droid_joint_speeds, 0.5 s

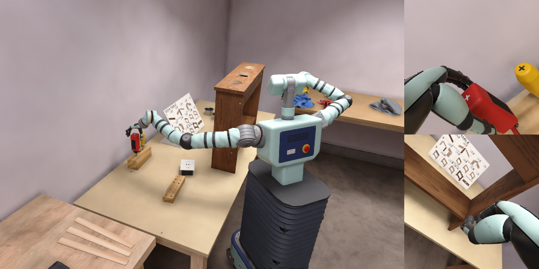R joints 61 97 -22 112 131 -85 29, 473 -307 1085, 0 -1 -100, 82 58 -1, 0, tips 29 54 86, 17 35 54, 5 34 53. L joints 47 69 -1 50 56 -75 50, 566 721 929, 9 12 -99, -63 -77 -15, 72, tips 13 3 104, 18 -81 105, 4 -81 105. Torso joints 186. Base. Camera -998 965 1787, 80 -36 -47, -39 -92 4

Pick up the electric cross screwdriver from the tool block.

[0.00, 0.00, 0.00, 0.00, 0.00, 0.00, 0.00, 1.00, 0.000, 0.000, 0.000, 0.000, 0.000, 0.000, 0.000, 0.000, 0.000, -0.07, -0.05, -0.02, -0.02, -0.06, 0.13, -0.01, 0.11, 0.000, 0.000, 0.000, 0.000, 0.000, 0.000, 0.000, 0.000, 0.000, 0.000, 0.000, 0.000, 0.000]
